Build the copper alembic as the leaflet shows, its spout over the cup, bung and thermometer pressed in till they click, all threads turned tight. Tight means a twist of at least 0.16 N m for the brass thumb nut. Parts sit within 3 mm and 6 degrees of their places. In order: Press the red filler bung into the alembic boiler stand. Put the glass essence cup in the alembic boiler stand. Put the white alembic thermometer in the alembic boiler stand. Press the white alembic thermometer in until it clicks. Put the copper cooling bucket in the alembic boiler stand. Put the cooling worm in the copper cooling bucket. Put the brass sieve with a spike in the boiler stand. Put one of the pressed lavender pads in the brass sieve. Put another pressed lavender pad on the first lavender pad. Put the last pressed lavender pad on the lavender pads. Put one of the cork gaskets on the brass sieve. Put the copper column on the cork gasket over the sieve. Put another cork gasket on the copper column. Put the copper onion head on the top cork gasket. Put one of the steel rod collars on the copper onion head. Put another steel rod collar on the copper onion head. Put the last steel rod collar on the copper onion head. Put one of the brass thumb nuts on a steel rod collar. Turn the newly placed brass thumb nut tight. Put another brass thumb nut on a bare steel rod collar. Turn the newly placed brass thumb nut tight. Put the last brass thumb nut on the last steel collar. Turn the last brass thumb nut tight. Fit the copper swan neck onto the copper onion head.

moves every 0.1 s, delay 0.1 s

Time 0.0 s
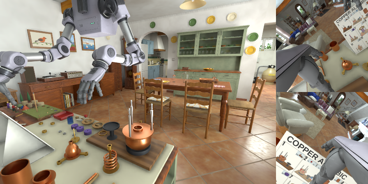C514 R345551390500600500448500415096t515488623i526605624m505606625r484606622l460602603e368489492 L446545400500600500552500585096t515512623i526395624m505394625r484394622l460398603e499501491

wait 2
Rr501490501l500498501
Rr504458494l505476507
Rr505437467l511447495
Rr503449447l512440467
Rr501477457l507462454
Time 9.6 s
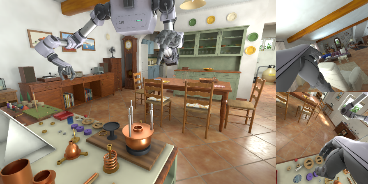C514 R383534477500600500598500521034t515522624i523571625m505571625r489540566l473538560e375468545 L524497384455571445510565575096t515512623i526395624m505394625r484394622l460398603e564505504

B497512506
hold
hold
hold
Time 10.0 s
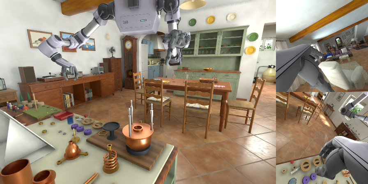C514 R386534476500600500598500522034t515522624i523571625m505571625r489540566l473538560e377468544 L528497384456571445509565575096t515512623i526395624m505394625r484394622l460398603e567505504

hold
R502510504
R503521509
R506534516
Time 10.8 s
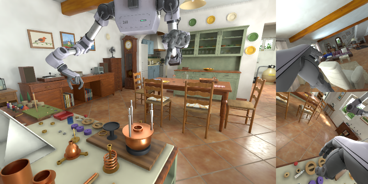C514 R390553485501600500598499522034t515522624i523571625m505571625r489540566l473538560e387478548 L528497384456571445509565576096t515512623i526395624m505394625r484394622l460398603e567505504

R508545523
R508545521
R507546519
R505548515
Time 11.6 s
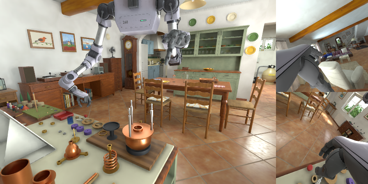C514 R395595499501600500598499522034t515522624i523571625m505571625r489540566l473538560e411498539 L529497384456571445509565575096t515512623i526395624m505394625r484394622l460398603e567505504

R500525500
R500513500
R500504500
hold
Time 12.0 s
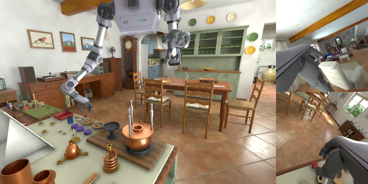C514 R395601499500600500597500523034t515522624i523571625m505571625r489540566l473538560e413500533 L529497384456571445509565575096t515512623i526395624m505394625r484394622l460398603e567505504

hold
hold
hold
R499500500
hold
R499500500
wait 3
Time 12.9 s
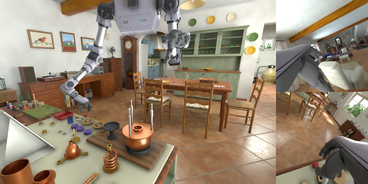C514 R394601499500600500597500523034t515522624i523571625m505571625r489540566l473538560e413500533 L528497384456571445509565575096t515512623i526395624m505394625r484394622l460398603e567505504

R500509500
R500518499500501500500
R501521499
R500517499
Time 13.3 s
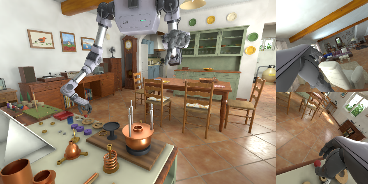C514 R395607499500600500598500522034t515522624i523571625m505571625r489540566l473538560e414502526 L528497384456571445509565575096t515512623i526395624m505394625r484394622l460398603e567505504

R500510500
R500504500
hold
Rt500501500i500498500m500499500
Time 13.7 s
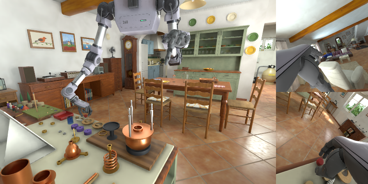C514 R394610499500600500598500522034t515522624i523571625m505571625r489540566l473538560e414502521 L528497384456571445509565576096t515512623i526395624m505394625r484394622l460398603e567505504

Rt500504500i500495500m500496500
hold
Rt500504500i500495500m500496500
Rt500503500i500495500m500496500
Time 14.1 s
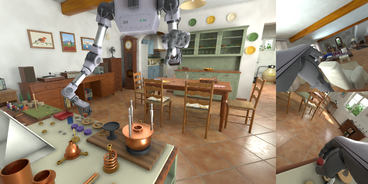C514 R394610499500600500598500522027t515525624i522567625m505568625r489540566l473538560e414502521 L528497384456571445509565576096t515512623i526395624m505394625r484394622l460398603e567505504

Rt500503500i500495500m500496500
Rt500503500i500495500m500496500
Rt500503500i500495500m500496500
Rt500503501i499495500m500496501
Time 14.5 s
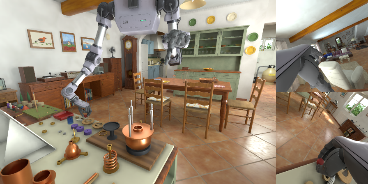C514 R394610499500600500598500522018t515529624i522561626m505562625r489540566l473538560e414502522 L528497384456571445509565575096t515512623i526395624m505394625r484394622l460398603e567505504

Rt500499500i500500499m500496500
Ri500500499m500495500
Rt501506499i500496499m500498499
Rt501514497i499492499m500497498r500500498l500500498
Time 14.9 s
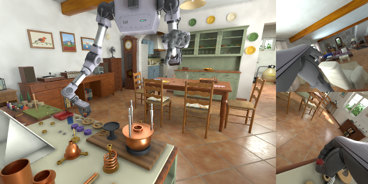C514 R395610499500600500598500522017t515527624i522560625m505559626r489540566l473538560e414502522 L528497384456571445509565575096t515512623i526395624m505394625r484394622l460398603e567505504

Rr500500497
Rt501513497i499493498m500495498r500500497l500500497
Rt502513496i499492497r500500497
Rt502514496r500500497l500500498
Rm500494497r500500497l500500498
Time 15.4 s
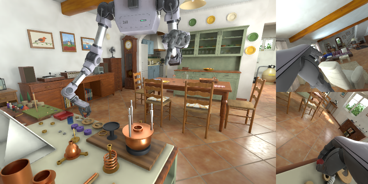C514 R394610499500600500598500522014t514530624i521558626m505560625r489540562l473538557e414502522 L528497384456571445509565575096t515512623i526395624m505394625r484394622l460398603e567505504

Ri499492497r500500497l500500498
Rt502514496i499491497r500501497l500500498
Rt502515496r500501497l500501498
Rl500501498
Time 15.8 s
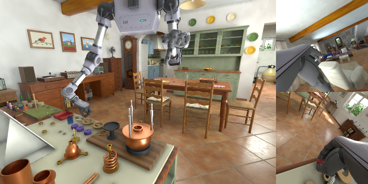C514 R394610499500600500598500522014t514530624i521558626m505559625r488541558l473538554e414502522 L528497384456571445509565576096t515512623i526395624m505394625r484394622l460398603e567505504

R501500500r500501499l500501498
Rt502516496r500501499l500501498
Rt502516495r500501499
Rt502517495i499490496r500501499l500501499
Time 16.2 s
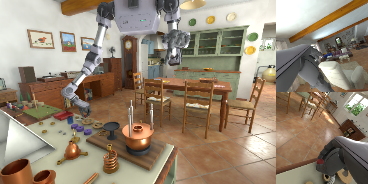C514 R395610499500600500598500522014t514530624i521558626m505560625r488542556l472539552e414502522 L528497384456571445509565576096t515512623i526395624m505394625r484394622l460398603e567505504

hold
R500494500m500493497
R500483499t503517495
R499470502t503518494i499489496
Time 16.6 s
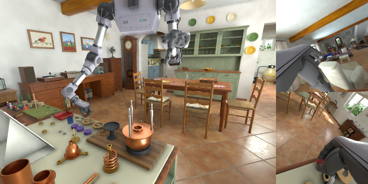C514 R395608499500600500598500522014t514530624i521558625m505560625r488543556l472540551e414502526 L528497384456571445509565575096t515512623i526395624m505394625r484394622l460398603e567505504

R500459506
R503453513
R506452521
R508453527
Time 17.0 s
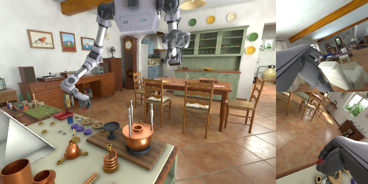C514 R396591502499600500598501522013t514530624i521558625m505560625r488543556l472540551e410494548 L528497384456571445509565576096t515512623i526395624m505394625r484394622l460398603e568505504

R508456531
R508463528
R506472521
R504483511
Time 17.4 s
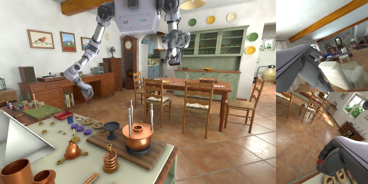C514 R399574514499600500598501522013t515530624i521558625m505560625r488543556l472540551e399476565 L528497384456571445509565576096t515512623i526395624m505394625r484394622l460398603e568505504

R502492505
hold
hold
hold
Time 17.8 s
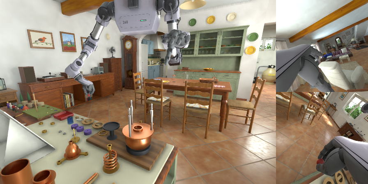C514 R400571516500600500598500522013t514530624i521558625m505560625r488543556l472540551e397473567 L528497384456571445509565576096t515512623i526395624m505394625r484394622l460398603e567505504

B500500501
B500500506
B499501513
B498503520
B498504527
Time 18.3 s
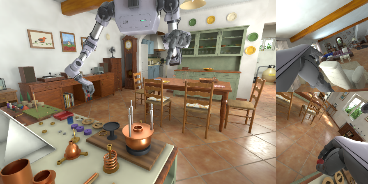C514 R400571514500600500597500524013t515530624i521558625m505560625r488543556l472540551e396473565 L531497384457571444508565576096t515512623i526395624m505394625r484394622l460398603e568505505

B498504534
B497505541
B496506547
R501500500 B496507553
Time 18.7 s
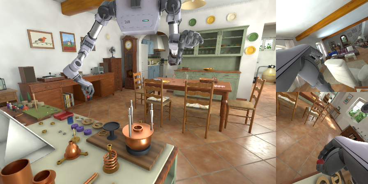C514 R402571504500600500594500534013t515530624i521558625m505560625r488543556l472540551e393473552 L547497389463571439499565576096t515512623i526395624m505394625r484394622l460398603e571505515

B496508558
B495508562
B494509568
B494509572
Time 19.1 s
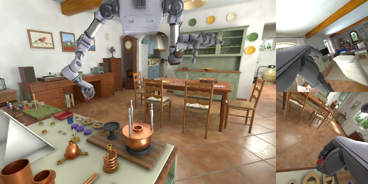C514 R408571489500600500588500548013t514530624i521558625m505560625r488543556l472540551e391473537 L568497398473571435488565575096t515512623i526395624m505394625r484394622l460398603e572505524

B494510577
B494510580
B494510582
B493510584
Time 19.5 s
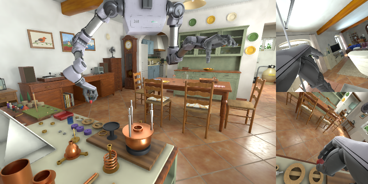C514 R421571469500600500573500568013t514530624i521558625m505560625r488543556l472540551e394473508 L599497419490571430470565570096t515512623i526395624m505394625r484394622l460398603e572505545

B493511588
B493511588
B493511589
B493511587
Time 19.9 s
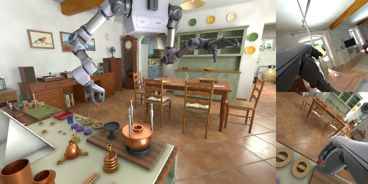C514 R440571452500600500554500584013t514530624i521558625m505560625r488543556l472540551e403473483 L624497448507571430454565560096t515512623i526395624m505394625r484394622l460398603e566505563

B493512589
B493511588
Rt502517495i499488496m500494498 B493511586
B493510583
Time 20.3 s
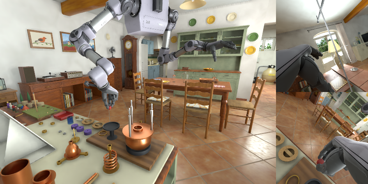C514 R462571440500600500531500595014t514530624i521558625m505560625r488543556l472540551e418473460 L641497483525571434440565547096t515512623i526395624m505394625r484394622l460398603e556505580

B494510580
B494510575
B494510573
B495509569
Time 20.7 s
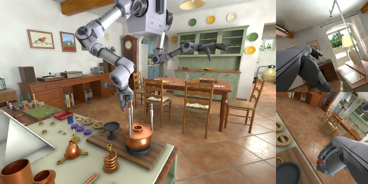C514 R483571434500600500509500600014t514530624i521558626m505560626r488543556l472540551e436473445 L648497516539571441431565532096t515512623i526395624m505394625r484394622l460398603e544505592

B495508563
B496507559
B496506553
B497506546
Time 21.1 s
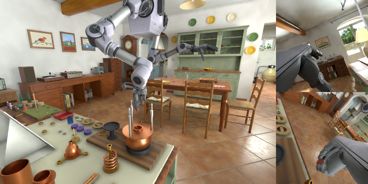C514 R501571433500600500491500600014t514530624i521558626m505560626r488543556l472540551e452473435 L649497544549571449426565519096t515512623i526395624m505394625r484394622l460398603e533505598

B497505540
B497505533
B498504526
B499503519
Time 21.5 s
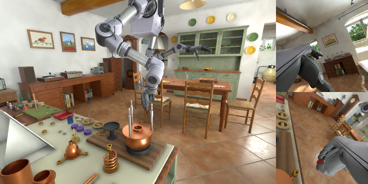C514 R512571434500600500480500598014t514530624i521558626m505560626r488543556l472540551e462473431 L646497560555571455425565510096t515512623i526395624m505394625r484394622l460398603e526505602

B499501513
hold
hold
hold
